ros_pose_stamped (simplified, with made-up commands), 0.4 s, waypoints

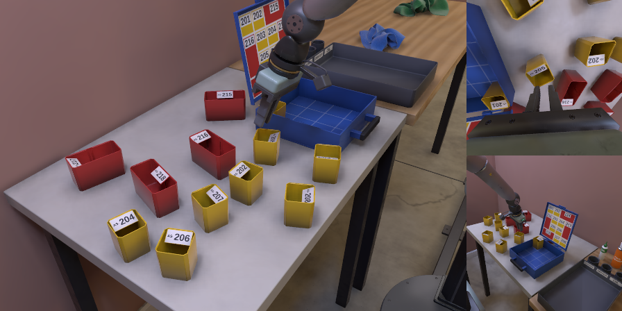R 243 -505 103, 12 -30 -95, 99 2 12, 16. Camera 891 -95 540, -65 -50 -57, -59 81 -3
pose: {position: {x: 0.2430, y: -0.5052, z: 0.1030}, orientation: {x: 0.699, y: 0.696, z: -0.064, w: 0.150}}
gripper: {position: 0.0161}

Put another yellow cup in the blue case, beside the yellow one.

pose: {position: {x: 0.3487, y: -0.4624, z: 0.0930}, orientation: {x: 0.706, y: 0.706, z: -0.013, w: 0.051}}
